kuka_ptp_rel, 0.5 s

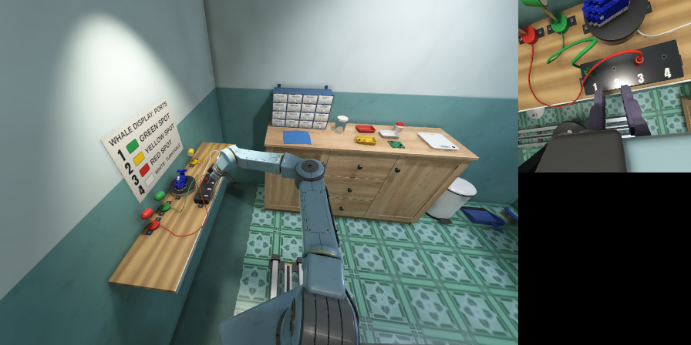R joints 34 82 84 83 -84 57 -31, 712 133 104, 27 56 -79, 87 -50 -5, 22. Torso joints 515. Base. Head -21 40. Camera 19 154 712, 71 -28 -65, -37 -93 0

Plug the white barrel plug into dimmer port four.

PTP_REL {A1 2.97, A2 -1.00, A3 2.00, A4 5.76, A5 -0.76, A6 0.35, A7 6.36}
